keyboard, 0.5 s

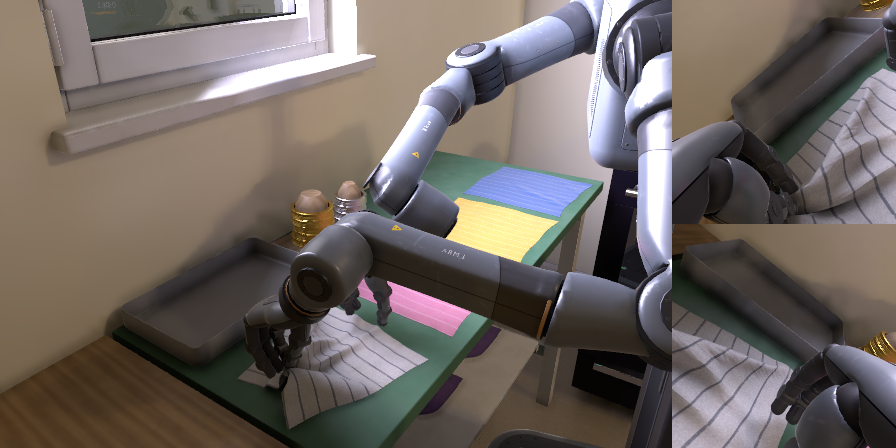R 28 520 766, 0 100 1, -76 -1 65, 43, tips 17 6 124, 25 66 125, 6 67 125, -16 87 121. L -83 505 621, 1 100 1, 77 0 -64, 0, tips 17 -45 122, 24 -58 124, 6 -54 125, -13 -50 121. Base. Camera 1344, -1 43 90, 100 3 0

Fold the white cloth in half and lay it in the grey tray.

R> a2 f7 s3 e1 x2
